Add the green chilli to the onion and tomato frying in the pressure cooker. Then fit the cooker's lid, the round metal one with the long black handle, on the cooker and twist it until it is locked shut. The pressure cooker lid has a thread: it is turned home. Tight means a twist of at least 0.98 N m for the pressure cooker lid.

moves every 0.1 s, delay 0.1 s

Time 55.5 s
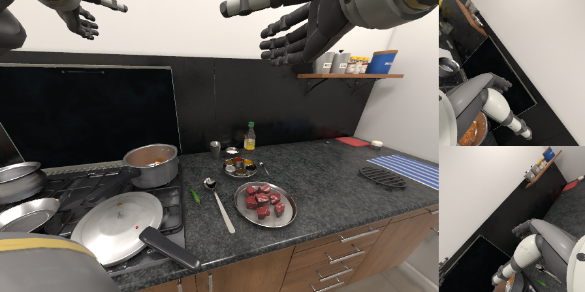C525 R508485308422507562562507578081t513490603i518589604m503590605r489590602l476588586e596519257 L436468353532502595594488468081t513510603i518411604m503411605r489410602l476412586e385514288

hold
Lm500501500
Li498500500m500516499r500509501l500502501
Li496500500m500537488r500536496l502520506
Li496500500m501548468r502554473l505545497
Li497500500m502537463r502546457l506553474
Lm502518472r502523461l504535460
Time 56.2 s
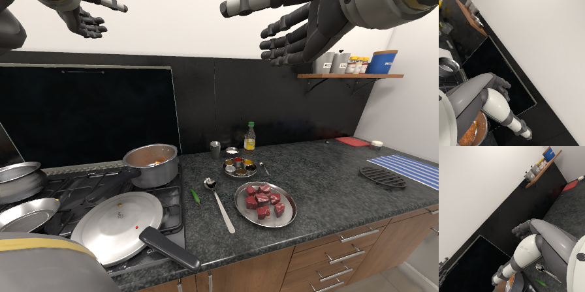C525 R508485308422507562562507578081t513490603i518589604m503590605r489590602l476588586e596519257 L436468353532502595594488468063t513510603i514411604m504459578r491463580l480455584e385514288

L500500500
Lm500502494l500500487
Lm500500495r500499495l500499495
L501504501500501503500t500497501i500503501
L503511502500503506500t500493501i500507501
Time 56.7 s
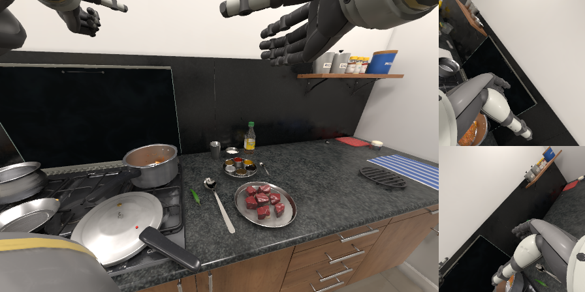C525 R508485308422507562562507578081t513490603i518589604m503590605r489590602l476588586e596519257 L436469353533502594594490468060t513510603i513412604m505464563r491466556l482467551e385515288

L505518503499506510500t500490501i500510501
L507523504499507514500t500489500i500511500
L508526504499508516500t500489500i500510500
L509527504499508516500t500489500i500510500
L508528505499508517500t500494500
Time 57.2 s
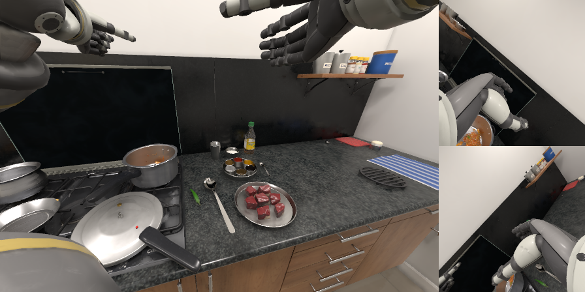C525 R508485308422507562562507578081t513490603i518589604m503590605r489590602l476588586e596519257 L440482355543514589589513455036t513495604i513428605m505464562r491466555l482467550e386534297

L508528505499508517500t500495500i500506500
L509528505499508516500t500497500i500504500
L509528504499509517500t500497500
L509528504499509517500t500496500
L509528505499508517500t500493499i500507499
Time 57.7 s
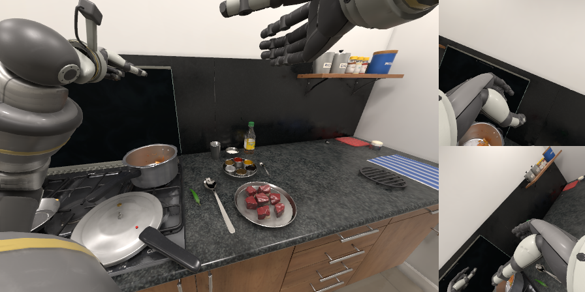C525 R508485308422507562562507578081t513490603i518589604m503590605r489590602l476588586e596519257 L445498357550530581572538442027t513489604i513434605m505464562r491466555l482467550e394559306

L509527505499508517500t500499500i500501500
L509527505499508517500t500497500i500503500e504526492
L509528505499508516500t500502501i500497501e502523490
L509528504499509516500t500501500
L510527505499509517500
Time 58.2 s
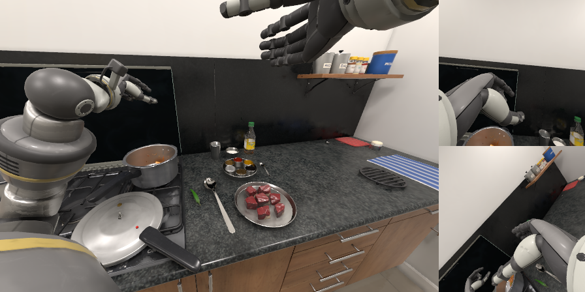C525 R508485308422507562562507578081t513490603i518589604m503590605r489590602l476588586e596519257 L450513359550547573547556431024t513486605i513436606m505464562r491466555l482467550e397573302

L510527505499508517500
L510527504499508516500
L510527504499509516500
L510528505499509517500
L509528505499508517500
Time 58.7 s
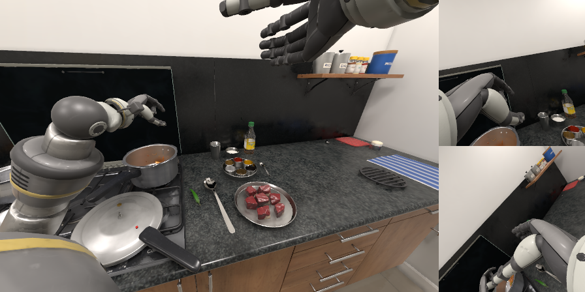C525 R508485308422507562562507578081t513490603i518589604m503590605r489590602l476588586e596519257 L455529361543563564516565425025t513487604i513435606m505464562r491466555l482467550e397580296

L510528504499508516500
L510528504499509516500
L510528505499508517500
L510528505499508517500
L510527504499509516500
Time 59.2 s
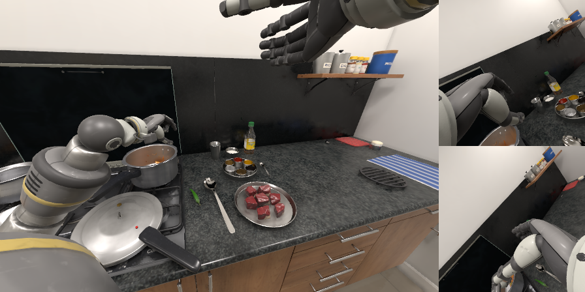C525 R508485308422507562562507578081t513490603i518589604m503590605r489590602l476588586e596519257 L460545364530576557483563424025t513487604i513435606m505464562r491466555l482467550e394581291

L510527504499509516500
L510528504499508517500
L511528504499508517500e491484501
L511528505499508516500
L510529505498508516500
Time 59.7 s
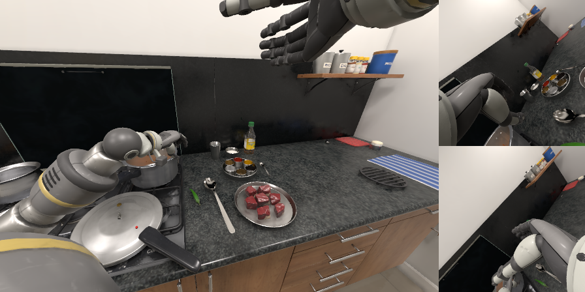C525 R508485308422507562562507578081t513490603i518589604m503590605r489590602l476588586e596519257 L466560366514584552453552429025t513487604i513435606m505464562r491466555l482467550e390574291

L510528504499508517500
L511528504499509517500
L511528504499509516500
L511528504499508516500
L511529504499508516500
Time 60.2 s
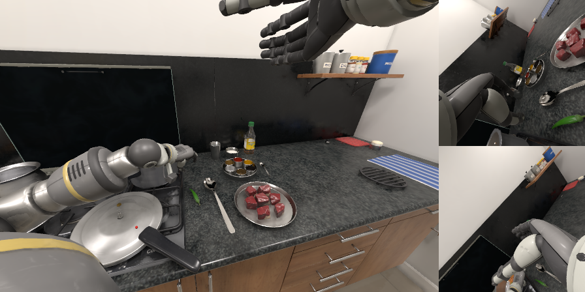C525 R508485308422507562562507578081t513490603i518589604m503590605r489590602l476588586e596519257 L471576368494587550429531437025t513487604i513435606m505464562r491466555l482467550e388561296

L510529504499508516500e508487516
L509528504499508516500e514515513
L510528503499508515500
L509524502499507513500
L507517502499505510500
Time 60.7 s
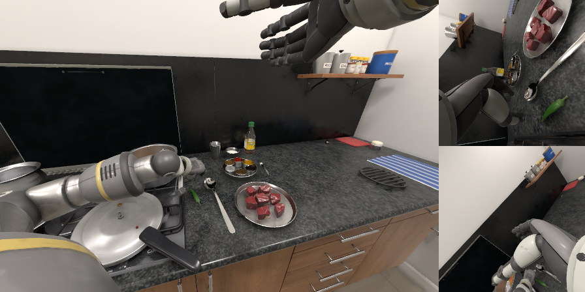C525 R508485308422507562562507578081t513490603i518589604m503590605r489590602l476588586e596519257 L475591370477583551415508448025t513487604i513435606m505464562r491466555l482467550e395565304

L504510501499503506500
L502505500500501503500
hold
hold
L499501500i499501499
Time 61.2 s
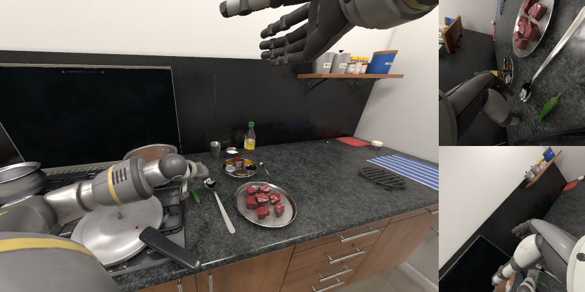C525 R508485308422507562562507578081t513490603i518589604m503590605r489590602l476588586e596519257 L477594370473582551413503451025t513487604i513435606m505464562r491466555l482467550e397568305

L498507501t500499500
L497514503t500493499i500507499
L495520505t500499500i500501500
L494524506499501500500t500497500i500502500
L493527506t500501501i500499501
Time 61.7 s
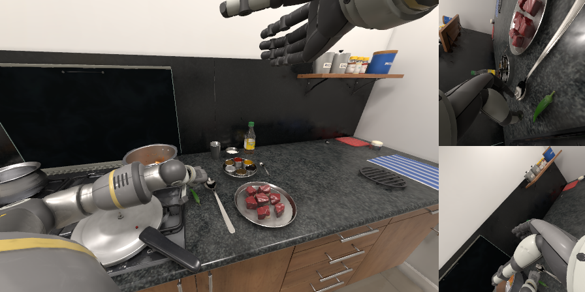C525 R508485308422507562562507578081t513490603i518589604m503590605r489590602l476588586e596519257 L475602372474582551413502451020t513484604i513438605m505464562r491466555l482467550e396569303

L493528507
L494526506
L496523504
L498520502
L499516502
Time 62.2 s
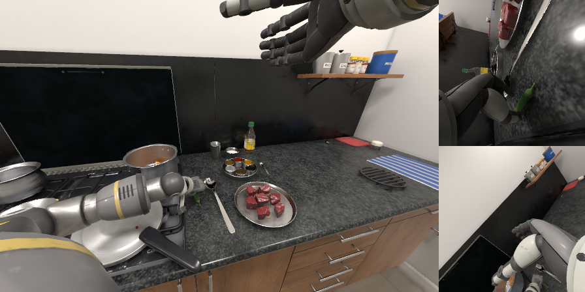C525 R508485308422507562562507578081t513490603i518589604m503590605r489590602l476588586e596519257 L472615375474582551413502451021t513484605i513438606m505464562r491466555l482467550e396574301

L499513501
L499511500
L500510500
L499513500
L499513501t503499500
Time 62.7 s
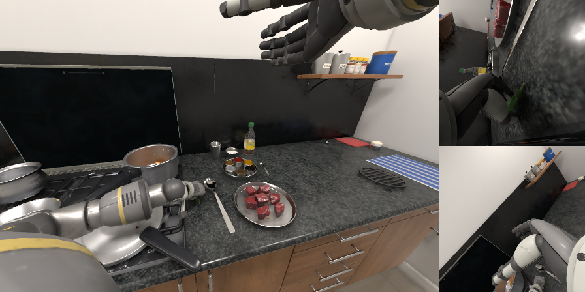C525 R508485308422507562562507578081t513490603i518589604m503590605r489590602l476588586e596520258 L472619376474582552413503452021t509485604i512438605m505464562r491466555l482467550e397576301

Lt505499500i501499500
Lt506499500
Lt507498500
hold
Lt508497500i502498500
L498511501t509497500
L499505500
L500500500t507497501i501500501
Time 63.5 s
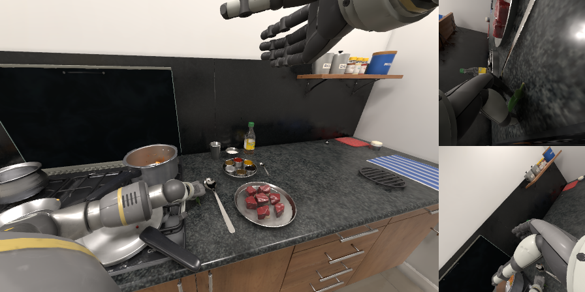C525 R508486308422507562562507578081t513490603i518589604m503590605r489590602l476588586e596520258 L472619376474581552413503451021t509484604i512438605m505464562r491466555l482467550e397576301

L501499500t504496501i501503501
L501499499t502496501i500504501
Lt502495500i500505500
Lt501494500i499506500
Lt501494500i500506500
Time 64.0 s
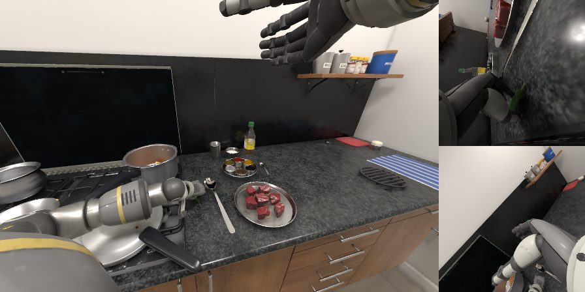C525 R508485308422507562562507578081t513490603i518589604m503590605r489590602l476588586e596519257 L472618375474582551413502451016t512481605i513442606m505464562r491466555l482467550e397575300

Li500506500
Lt501495500i501507500
Lt501494500i501507500
Lt501494500i501506500
Lt501494500i501507500
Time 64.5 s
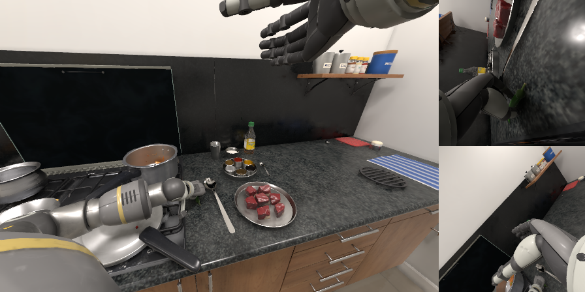C525 R508485308422507562562507578081t513490603i518589604m503590605r489590602l476588586e596519257 L472618375474582551413502451004t512474605i513451606m505464562r491466555l482467550e397575300

Lt500497499i500504499
Lt501492497i501508497m500500499r500500499l500500499
Lt501493497i501507497m500500497r500500497l501500498
Lt501494498i501505498
Lm500500497l501500498
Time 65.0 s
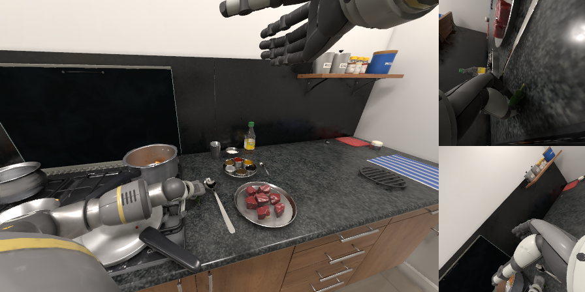C525 R508485308422507562562507578081t513490603i518589604m503590605r489590602l476588586e596519257 L472618375474582551413502451000t513470604i514456605m505464560r491466554l482467549e397576300

L500498500r500499498l500500498
L500488500m500500498
L500475501
L498462501499498499500
L496454503497496498500
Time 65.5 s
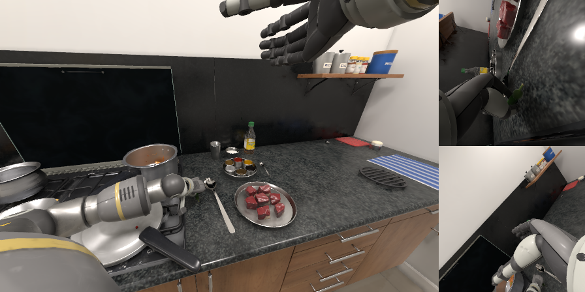C525 R508485308422507562562507578081t513490603i518589604m503590605r489590602l476588586e596519257 L472611375474582550413502451000t513470604i514455605m505463557r492465551l482467547e396570302

L494449505496495497500
L492449506495494496500
L490449507495493496500
L487450509494492496500
L481455513494492495500
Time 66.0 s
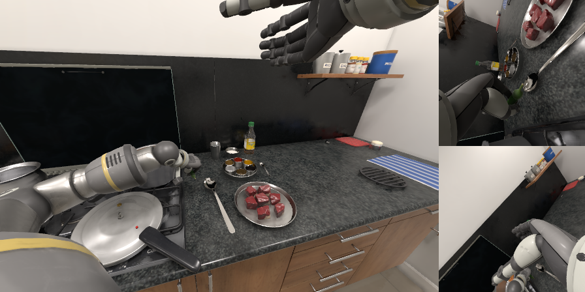C525 R508485308422507562562507578081t513490603i518589604m503590605r489590602l476588586e596519257 L468583378474588541419503441000t513470604i514455605m505464557r492465551l482467547e395560306

L473461518494492495500
L465471523494492495500
L460481527495492495500
L457492528495493496500
L455498529495493497500
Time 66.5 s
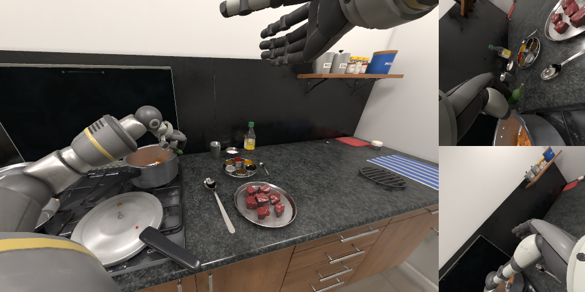C525 R508485308422507562562507578081t513490603i518589604m503590605r489590602l476588586e596519257 L450567389478594527429504429000t513470604i514455605m505464557r492465551l482467547e395554307

L455500529495493497500t501496499r500500499l500499499
L456500528496494496500t501495499i501504499
L458500527496494496500m500499499r500500498
L460500525496494497500t501494498i501506498m500499498r500499498l500500499
L469501521497495498500
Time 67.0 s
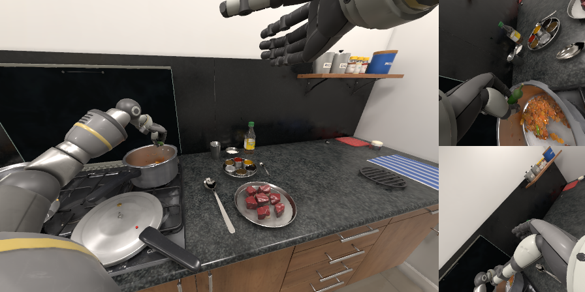C525 R508485308422507562562507578081t513490603i518589604m503590605r489590602l476588586e596519257 L426567404483597516438502421000t513469604i514455605m505463557r492465550l482466546e400555312

L478501514498497499500m500500498l500499499
L488500508r500500499
L495500503t500496499i500504499
Lt500498500i500502500l501500500
Li500502499m500500501r500500501l501501501
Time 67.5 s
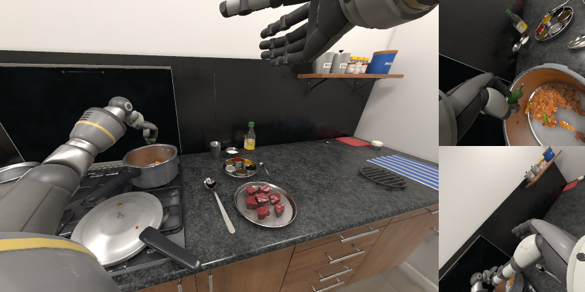C525 R508485308422507562562507578081t513490603i518589604m503590605r489590602l476588586e596519257 L418567409484598512441500419000t513469604i514456605m505463555r492465548l481465544e404554316

Lm500500502r500500502
Lt501496499
L500501500
L500510499
L499520499
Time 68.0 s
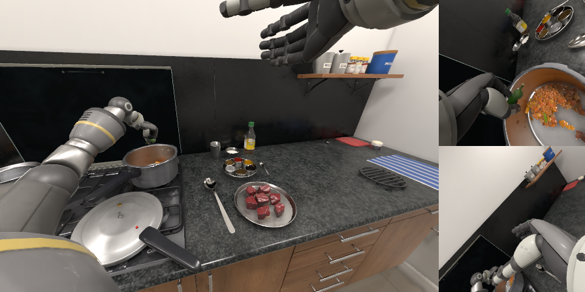C525 R508485308422507562562507578081t513490603i518589604m503590605r489590602l476588586e596519257 L418568409484598513441501419000t513470604i514456605m505463556r492465550l482466545e403555315

L499529499
L499535498
L499538498
L499536498
L500531498
